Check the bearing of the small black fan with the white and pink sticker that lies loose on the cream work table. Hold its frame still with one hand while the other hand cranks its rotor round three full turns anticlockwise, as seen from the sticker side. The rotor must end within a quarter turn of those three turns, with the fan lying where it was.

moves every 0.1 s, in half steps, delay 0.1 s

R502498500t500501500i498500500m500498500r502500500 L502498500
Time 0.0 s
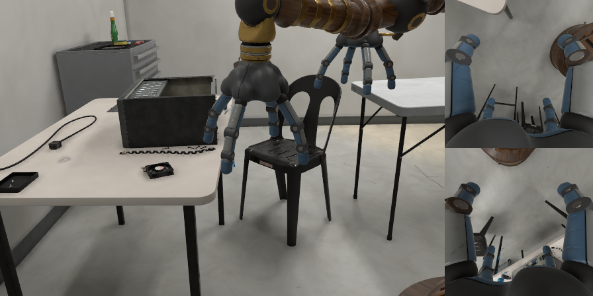C520 R596561542495600494400495501196t500390679i609500679m500609679r391500679e697502580 L513571442496600505550498586195t500610679i610500679m500390679r390500679e605507492

Rt500505501i492500502m500492502r508500502
Rt500529508i481500505m500481505r519500505
Rt500529508i481500505m500481505r519500505
Rt500529506i481500504m500481504r519500504
Rt500533501i481500503m500481503r519500503
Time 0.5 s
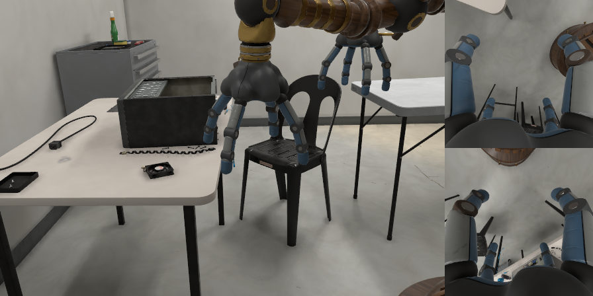C520 R596560542495600494400495501161t500414686i594500683m500594683r406500683e697502580 L512571442497600505550498586195t500610679i610500679m500390679r390500679e604507492

Rt500537496i481500502m500481502r519500502
Rt500537493i481500501m500481501r517500502
Rt500535488i484500500m500481500r516500501
Rt500533484i488500499m500481499r515500500
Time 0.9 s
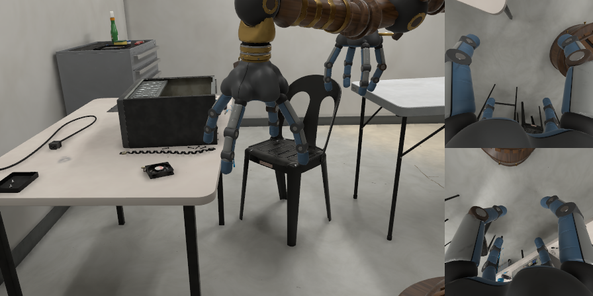C520 R596560542495600494400495501096t500456684i572500686m500572686r428500686e697502580 L512571442497600505550498586195t500610679i610500679m500390679r390500679e604507492

Rt500530483i491500498m500481498r515500500
Rt500524486i494500498m500482497r514500500
Rt500519488i494500498m500482496r513500500
Rt500517488i494500498m500482495r513500499
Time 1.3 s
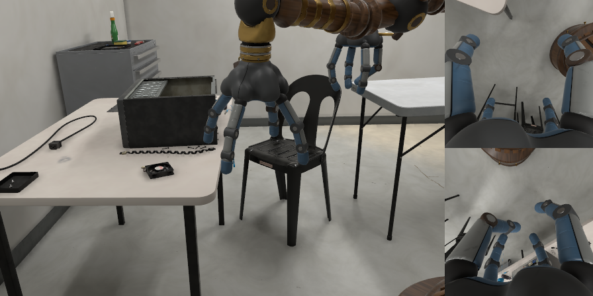C520 R596560542495600494400495501034t500495665i558500684m500549684r445500687e697502580 L512571442497600505550498586195t500610679i610500679m500390679r390500679e604507492

Rt500518481i494500497m500483494r514500498
Rt500519478i495500497m500483493r514500497
R506498499t500518479i495500497m500484492r513500497
Rt500514479i496500498m500484492r512500498
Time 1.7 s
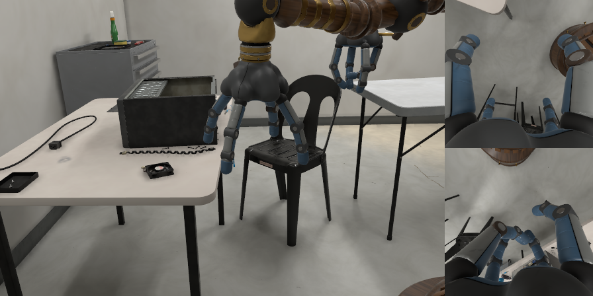C520 R596560542495600494400495501000t500519644i551500681m500528677r462500685e697502580 L512571442497600505550498586195t500610679i610500679m500390679r390500679e604507492

Rt500509485m500485491r512500498
Rt500504489m500485490r512500497
Rm500486490r513500496
Rm500487489 Lt500498501i499500501m500501501r501500501
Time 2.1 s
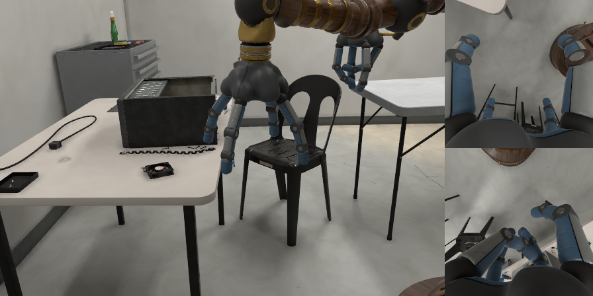C520 R596560542495600494400495501000t500534623i548500679m500509667r476500682e697502580 L513571442497600505550498586195t500610679i610500679m500390679r390500679e604507492

Rt500501500m500487489 Lt500475509i487499506m500513506r513499506
Rt500501501m500488488 Lt500436512i470497510m500530510r530498510
Rt500501502m500488488 Lt500402500i445496511m499555511r555497511
Rm500489488 Lt500389472i435496506m499565506r565497506
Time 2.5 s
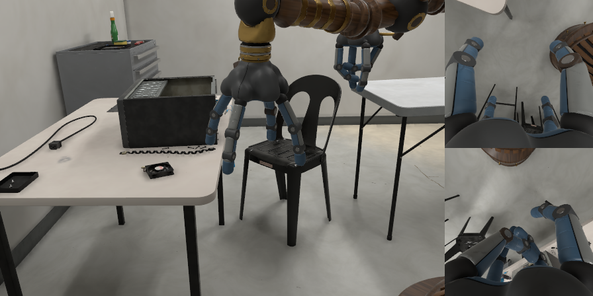C520 R596560542495600494400495501000t500534619i547500679m500499657r485500679e697502580 L512571442497600505550498586162t500583688i599499684m500401684r401499684e604507492

Rm500489488 Li455497502m499545502r546498502
Rm500489488 Lt500463478r524499499
Rm500490488 Li492500499m500508499r508500499
Rm500490487 Lt500503502i493501495m500507495r507501495
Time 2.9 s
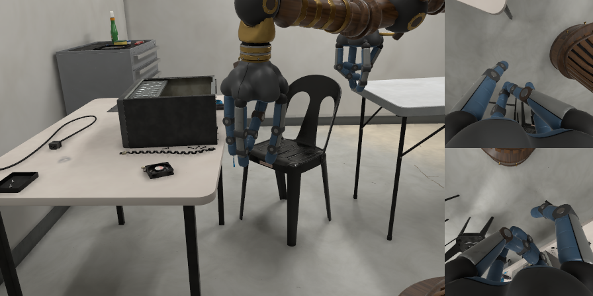C520 R596560542495600494400495501000t500534618i547500679m500495651r485500679e697502580 L512571442497600505550498586000t500474662i540495691m499460691r461496691e604507492

Rt500501503m500490488 Lt500511508i490503479m501510480r510502480
Rt500500502m500490487 Lt500515511i490504458m501506457r505503456
Rm500491487 Lt500518512i503504449m501499449r496503449
Rt500501503m500491487 Lt500518511i508503466m501498462r492502466
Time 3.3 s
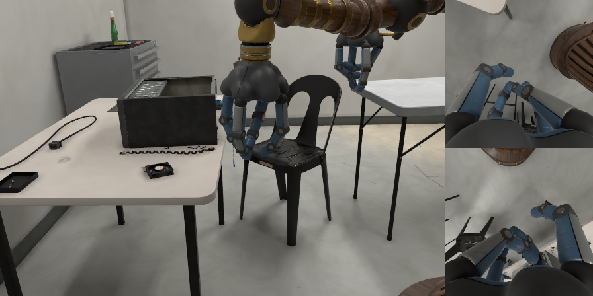C520 R596560542495600494400495501000t500533617i547500679m500494646r485500679e697502580 L512571442497600505550498586000t500479665i523497669m499468675r476498670e604507492

Rt500501504m500491487 Lt500509505i510501486r493501483
Rt500501505m500491487 Lt500507504i506500497m500495497r495500494
Rm500491487 Lt500505503i504500496m500498495r497500497
R500498498m500492487 L502496500
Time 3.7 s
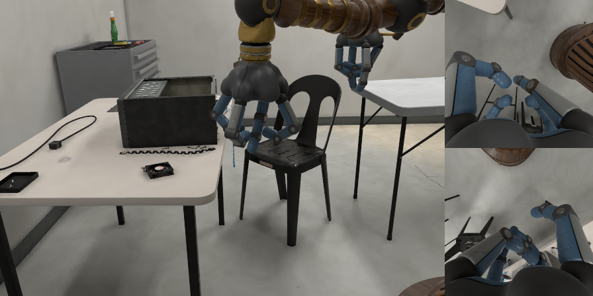C520 R596560542495600494400495501000t500534616i547500679m500493641r485500679e697502580 L512571442497600505550498586010t500496677i532500636m500467636r468500633e604507492

R490492497500500504500m500492487 L496490504502502500500
R480486496499498508500t500500504 L491480511504504500500
R465478495499496510500 L483470516504506500500
R453472494499496514500m500492488 L478464520506508499500
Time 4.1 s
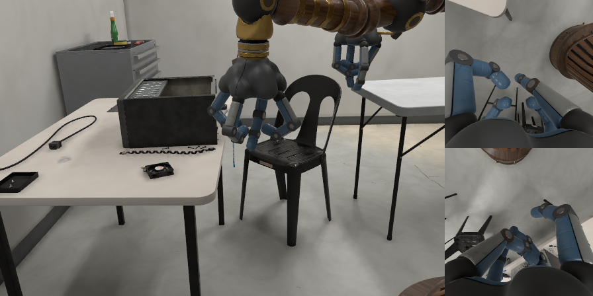C520 R593559541492600494400492500000t500534616i547500679m500493640r485500679e696502580 L511569444497600506552496585014t500500679i534500632m500466632r466500632e603507492

R439468492498496518500t500500505m500492489 L472456529510510499500
R429464490498496520500t500500506 L467448533510512499500
R419462487498496524500e462482505 L461442538510512499500
R412460486498494526500 L457442540512512499500e440460522
